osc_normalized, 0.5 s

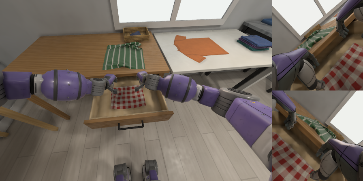R 593 -82 768, 24 0 -97, 95 21 24, 48, tips 15 15 125, 21 79 125, 4 78 125, -12 79 121. L 592 105 767, 24 0 -97, -94 25 -24, 48, tips 15 -15 124, 21 -78 125, 4 -78 125, -12 -79 121. Base. Head -6 54. Camera 172 -8 1260, 59 -6 -81, -10 -99 0

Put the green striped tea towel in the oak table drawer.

[-0.029, -0.369, 0.504, -0.002, 0.197, -0.035, -0.01, 0.000, 0.000, 0.000, 0.000, 0.000, 0.000, 0.000, 0.000, 0.000, 0.000, 0.000, 0.000, -0.031, 0.453, 0.506, -0.006, 0.190, 0.077, 0.00, 0.000, 0.000, 0.000, 0.000, 0.000, 0.000, 0.000, 0.000, 0.000, 0.000, 0.000, 0.000, 0.000, 0.000, 0.000, 0.000, 0.000]
